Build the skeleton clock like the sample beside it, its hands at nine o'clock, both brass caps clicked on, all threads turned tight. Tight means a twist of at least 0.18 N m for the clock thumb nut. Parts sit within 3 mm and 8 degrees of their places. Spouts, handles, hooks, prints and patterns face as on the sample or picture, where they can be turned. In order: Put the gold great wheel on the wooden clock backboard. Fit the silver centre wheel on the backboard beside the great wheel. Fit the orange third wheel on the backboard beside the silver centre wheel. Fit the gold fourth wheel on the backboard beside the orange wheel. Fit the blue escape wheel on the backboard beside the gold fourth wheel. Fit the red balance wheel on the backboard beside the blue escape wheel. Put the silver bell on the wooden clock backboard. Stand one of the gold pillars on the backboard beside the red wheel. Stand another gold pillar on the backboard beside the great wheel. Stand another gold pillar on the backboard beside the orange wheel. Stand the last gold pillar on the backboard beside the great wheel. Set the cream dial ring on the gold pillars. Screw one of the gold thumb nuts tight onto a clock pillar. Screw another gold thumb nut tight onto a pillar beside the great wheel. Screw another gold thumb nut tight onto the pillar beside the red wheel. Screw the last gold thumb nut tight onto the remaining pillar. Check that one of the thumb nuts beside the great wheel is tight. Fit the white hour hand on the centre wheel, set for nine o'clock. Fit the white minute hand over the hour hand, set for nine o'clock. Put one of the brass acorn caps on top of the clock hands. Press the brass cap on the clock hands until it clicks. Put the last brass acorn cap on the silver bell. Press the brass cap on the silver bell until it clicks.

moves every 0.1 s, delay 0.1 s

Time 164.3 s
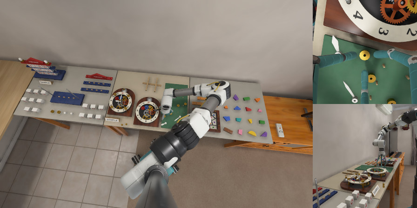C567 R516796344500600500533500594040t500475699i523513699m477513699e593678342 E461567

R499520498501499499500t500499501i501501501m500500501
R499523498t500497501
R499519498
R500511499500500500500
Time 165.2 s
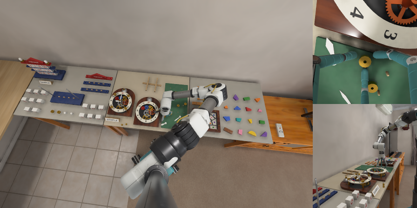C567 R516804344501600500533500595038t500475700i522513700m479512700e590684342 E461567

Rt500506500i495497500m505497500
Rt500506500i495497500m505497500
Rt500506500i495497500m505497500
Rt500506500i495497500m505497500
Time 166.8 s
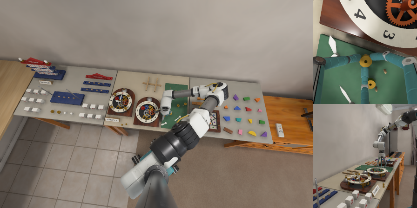C567 R515798345500600500522500598019t500485699i515509699m486508699e592679343 E461567

R479460523500456500500
R473466531500453500500
R469473536500452500500
R467481538500452500500
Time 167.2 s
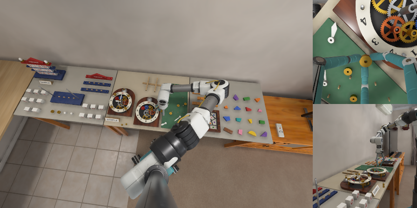C567 R509786352500600501476499597019t500485699i515509699m487508699e590677345 E461567

R467487538500454500500
R473498531500463500500t500509497m515496495
R482508520500473500500
R491511510501484500500
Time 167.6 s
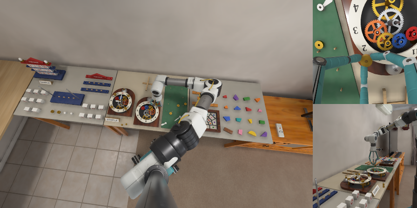C567 R497781367500600500425500567019t500486699i516510699m487506699e580684350 E461567

R495507504501491500500
hold
Rm515497495
hold
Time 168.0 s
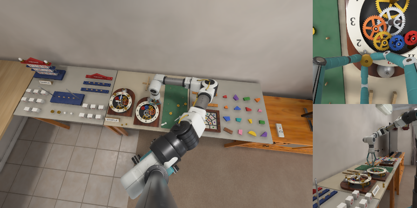C567 R496784369500600500418500558019t500486699i516510699m487507699e578686350 E461567

hold
R501500492501500500500
R502501486
R502502487
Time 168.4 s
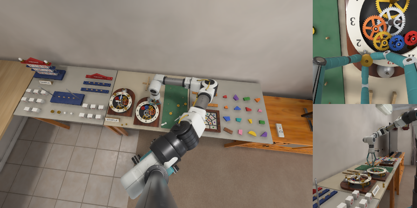C567 R496785368500600501418500558019t500487699i517509700m488508699e579686350 E461567

R501502492500501500500
R500503497500506500500t500507498i483491494m514497496
R499503498500512500500
R499503498500517500500
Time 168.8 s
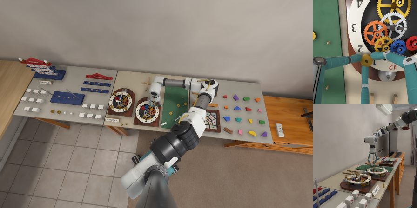C567 R496786365500600501421500561019t500487699i517509700m488508699e579686350 E461567

R500503498500519500500
R500503498500516500500
R500502499500510500500t501504499i487494495m509499497
R499502499500505500500
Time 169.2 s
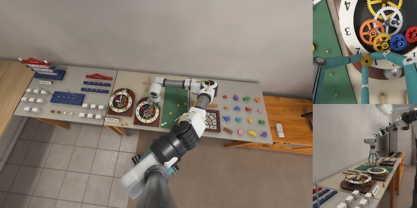C567 R496787365500600501435500576019t500487699i517509700m488508699e579687349 E461567

hold
R500500498i485493495
hold
hold
R500500498501512500500t501505499i481491494m511497497
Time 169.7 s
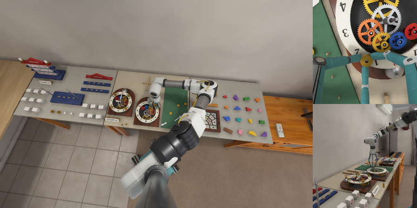C567 R496788365500600501437500578020t500486699i517510699m487508699e579688349 E461567

R500500498501525500500t501507498i479490493m514496496
R499499497500543500500t501509497i478490492m516495495
R499500497500556500500t501510496i478491492m517494494
R498500497500565500500t501510496
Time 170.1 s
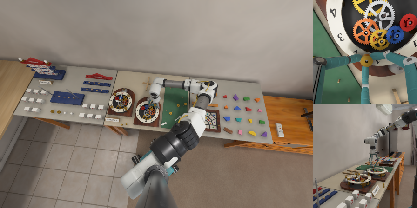C567 R496788365500600501468499595019t500487699i517509699m488508699e579689349 E461567

R498499498500567500500t501508497i480492493m515495495
R498499498500568500500t501509497i478490492m517494494
R498499499500568500500t501509497
R498499499501568500500t501509497
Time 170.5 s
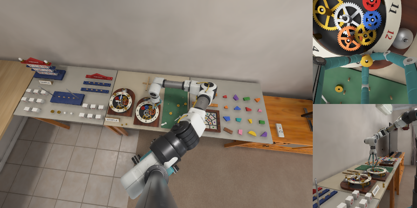C567 R495788365501600500549500587019t500487698i517510699m488508699e579691348 E461567

R498499499501568500500t501509497
R498499499501569500500e501503498
R498499500500569500500
R499499500500568500500t501509498i478491492
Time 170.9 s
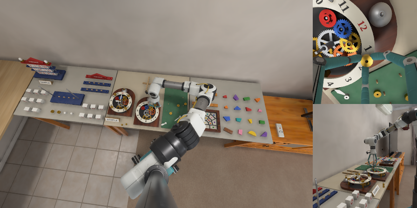C567 R495788365501600500598499521019t500487698i517510699m488508699e578693347 E461567

R499499500500568500500
R499499501500568500500
R500500501500568500500
R500499500501568500500
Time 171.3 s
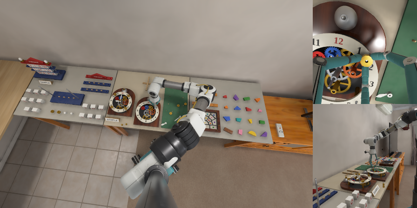C567 R494788365500600499580499441019t500487699i517510699m488508699e579696346 E461567

R501499500501568500500
R501499500500568500500t501508497i477491492m517495494
R501500500500568500500
R502499500500568500500
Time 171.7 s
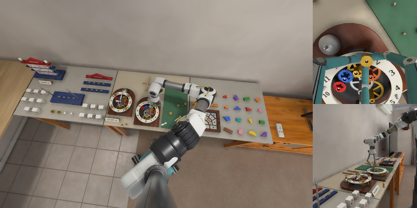C567 R495788366499600499509499400019t500487699i516510699m488508699e579699343 E461567

R502499499500568500500
R502499499500568500500
R502499498500568500500
R501499498501568500500
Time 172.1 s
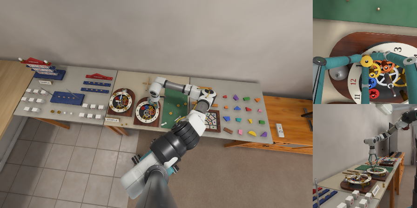C567 R495788366499600500439499421019t500487698i516510699m488508699e580701341 E461567

R501499497501569500500
R501499497500569500500t501508498m518496495
R500499497500566500500e497526480
R498499498500553500500e488551462
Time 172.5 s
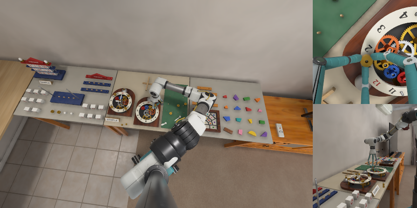C567 R496788366499600501400499504019t500487699i516510699m488508699e580708336 E461567

R499499498500539500500e477568446
R500499498500530500500e467571439
R500499498501527500500e459563440
R500499498501526499500e453553445
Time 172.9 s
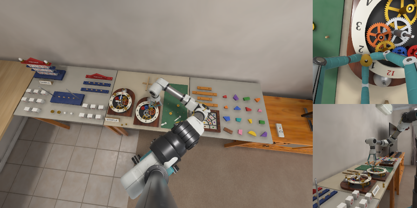C567 R495788366499600500414499551019t500486699i517509699m488508699e569732317 E461567

R500499497501519499500e462536461
R500500498500511499500
hold
hold
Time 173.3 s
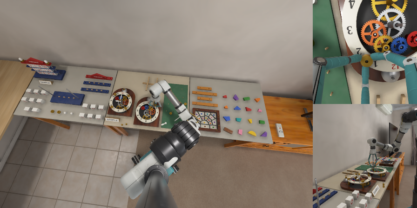C567 R496788366500600501427500569019t500487699i516510699m488509700e560741307 E461567

R498499499t501507498i479492493m516496495
Rt500503499i490496497m507498498
R497499499501497500500t500499500i501500500m499500500
R496499499500494500500t500499500i501501500
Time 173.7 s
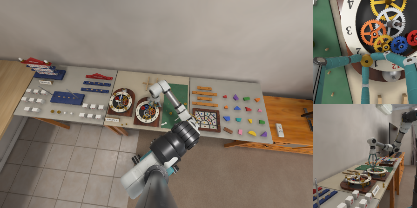C567 R496788366500600501427500569020t500486699i517510699m487509700e560741307 E461567

R496499499500486500500t500499500i501501500m499501500
R497498499500476500500t500498500i502502500m499502500
R498498499500459500500t500497500i504502500m498503500
R499498499500443500500t500493500m495504500
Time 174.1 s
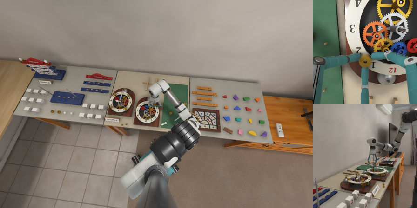C567 R495788366500600501415500553026t500483699i519512699m484510700e562739309 E461567

R499498500500434500500t500493500i501500500m496502500e537459541
R500499499499431500500t500496500i499499500m497500499e538450546
R501499499499430500500
R501499498499430500500t500501500
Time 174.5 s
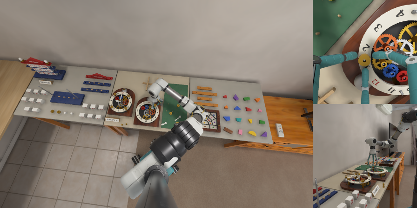C567 R495788366501600501407501464034t500476699i520512699m480512699e574723326 E461567

R500499498499430500500
R500498498500430500500
R500499499500430500500
R500498499500430500500
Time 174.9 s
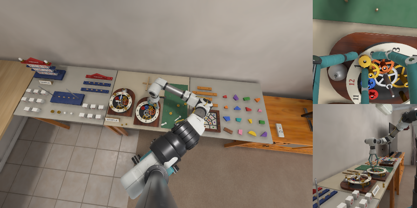C567 R495788366500600501468501405034t500477699i520512699m480512699e578713333 E461567

R500498499499430500500
R500499498499430500500e505482511
R500499498499430500500
R500499498500429500500
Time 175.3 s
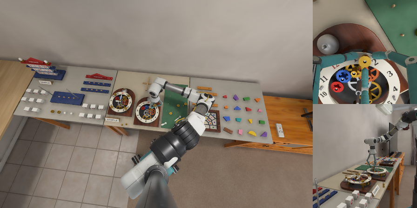C567 R495788365500600500542500409034t500477699i520512699m480512699e579707337 E461567

R500498499500429500500
R500499499500430500500
R500499499500430500500
R500499499500430500500
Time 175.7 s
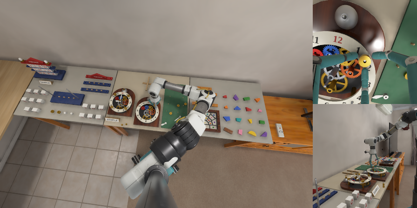C567 R495788366501600501599499485034t500477699i520512699m480512699e580701342 E461567

R499498498499429500500
R499498499499429500500
R500499499500430500500
R500499498500430500500
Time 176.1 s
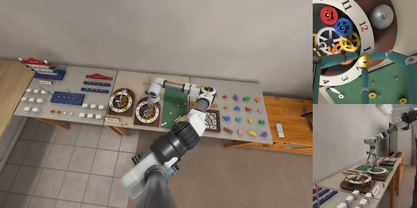C567 R495788366500600500574499567034t500477699i520512699m480512699e579697345 E461567

R500499498500430500500e502493503
R500498499499429500500
R500499499499429500500
R500498499500433500500
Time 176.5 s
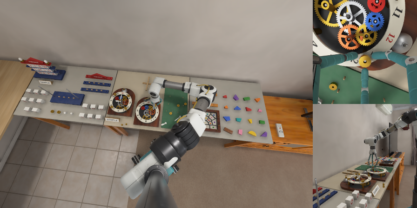C567 R495788365500600500507500600034t500477699i520512699m480512699e579695346 E461567

R499498498500454500500
R499499498500477500500
hold
R500499499
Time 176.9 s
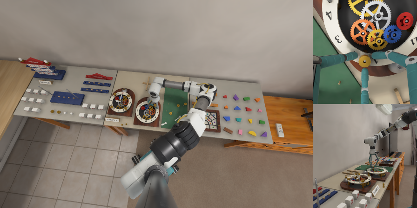C567 R495788365500600500457500590034t500477699i520512699m480512699e579693347 E461567

hold
Rt500503500i498499500m501499500
R500499498500502500500t500505500i496497500m503498500
R500499498500503500500t500505500
R500499498500505500500t500505500i496497500m503498500
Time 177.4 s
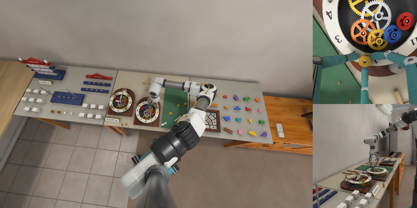C567 R495788365500600500458500591026t500481699i517509699m482510699e579693347 E461567

R500499499500506500500t500505500i496498500m503498500
R500499499500509500500t500505500i499500500m503498500
R500499499501516500500t500499500m504498501
R500499499501534500500t500504498i494497498m503498499
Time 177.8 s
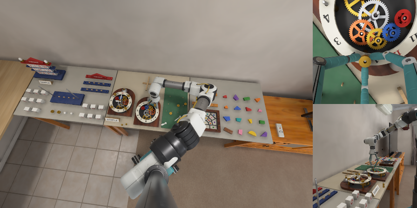C567 R495788365500600500469500595023t500484700i516509700m485509700e579693347 E461567

R499499499500553500500t500509497i488493496m508494497
R499499499500566500500t500512496i486492495m510493495
R499498499500570500500i488493496
R499498499501571500500
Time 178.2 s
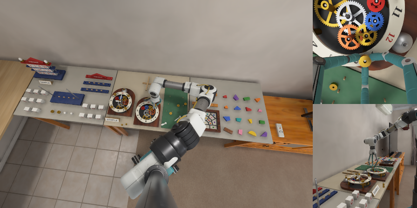C567 R495788365500600500540500592020t500484699i514508699m486509699e579695345 E461567

R500498499501571500500m509493496
R500498499501571500500i489492496e503510492
R500498499500571500500
R500498499500571500500
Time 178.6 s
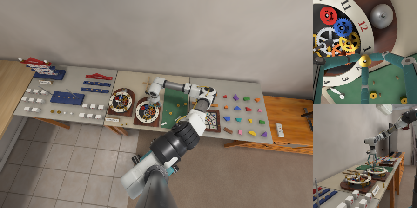C567 R495788365500600500596500527020t500484699i514508699m485509699e580699343 E461567

R500498499500571500500
R500498499501571500500
R500498499501571500500
R500498499500571500500e500515489
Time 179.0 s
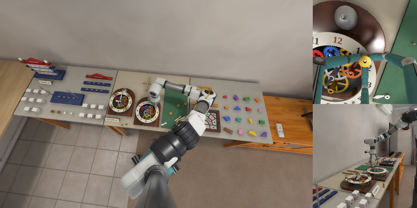C567 R495788365500600500582500443020t500484699i514508699m485509699e580703340 E461567

R500498499500571500500
R500498499500571500500
R500498499500571499500
R500498498500571499500
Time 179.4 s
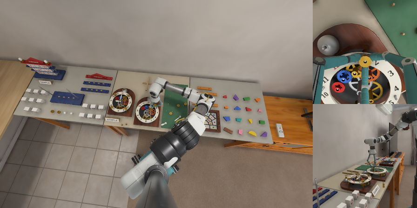C567 R495788366500600500508500400020t500484699i514508699m485509699e579709336 E461567

R500498498500571500500e496521483
R500498498501571500500
R500498498501571500500
R500498498500571500500
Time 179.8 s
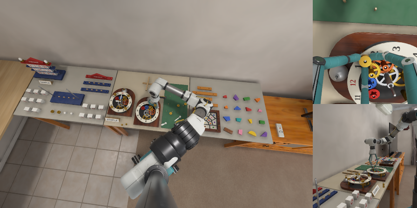C567 R495788366500600500428500431020t500484699i515508700m485508699e577717330 E461567

R500498498500571500500i487491495m510492496
R500498498500571500500e486528476
R500498498500569499500
R499498498500560499500
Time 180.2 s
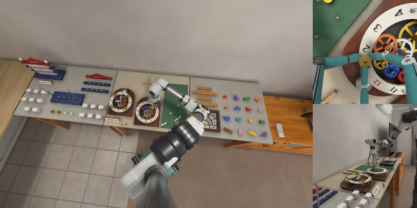C567 R495788365500600500400500501020t500484699i515508700m485507699e574724324 E461567

R499498498501550499500e484522479
R499498499501543500500t500512496i486490494m513494495e471532466
R499498498501534500500t500514496i483488493m515493495e462536460
R499498498500520500500
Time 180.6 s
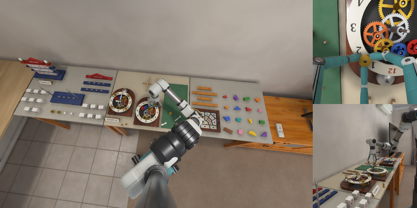C567 R495789366500600500419500559019t500484699i515507699m486507698e567734314 E461567

R499498498e485511487
Rm515492494
hold
hold
